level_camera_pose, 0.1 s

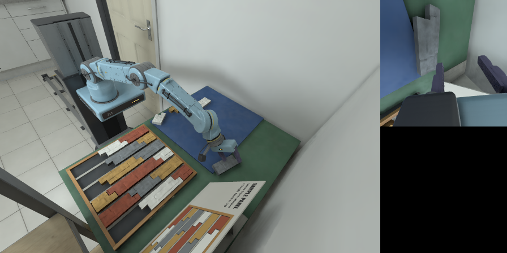R 190 618 386, 53 77 -36, 64 -64 -43, 60. Camera 700, 5 74 67, 100 -7 0
R548654346553577464564436457060

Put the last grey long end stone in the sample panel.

R554658349556574463562433459060
